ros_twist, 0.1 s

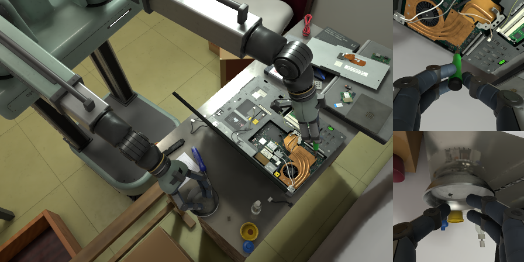R 681 -124 37, 70 10 -71, -15 99 -1, 20, tips 0 -19 146, 12 18 147, -12 18 147. L 834 175 135, 43 5 -90, -34 93 -11, 6, tips 0 11 145, 12 -11 146, -12 -14 146. Camera 864 -259 828, -36 32 -87, 78 62 -10

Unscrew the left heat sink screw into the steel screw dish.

right_twist: {linear: {x: 0.000, y: 0.000, z: 0.000}, angular: {x: 0.00, y: 0.00, z: 0.00}}
right_gripper: {position: 0.020}
right_thumb: {thumb_x: 0.000, thumb_y: 0.000, thumb_z: 0.000}
right_index: {index_x: 0.000, index_y: 0.000, index_z: 0.000}
right_middle: {middle_x: 0.000, middle_y: 0.000, middle_z: 0.000}
left_twist: {linear: {x: -0.008, y: -0.009, z: -0.002}, angular: {x: -0.49, y: -0.02, z: 1.72}}
left_gripper: {position: 0.000}
left_thumb: {thumb_x: 0.000, thumb_y: 0.000, thumb_z: 0.000}
left_index: {index_x: 0.000, index_y: 0.000, index_z: 0.000}
left_middle: {middle_x: 0.000, middle_y: 0.000, middle_z: 0.000}
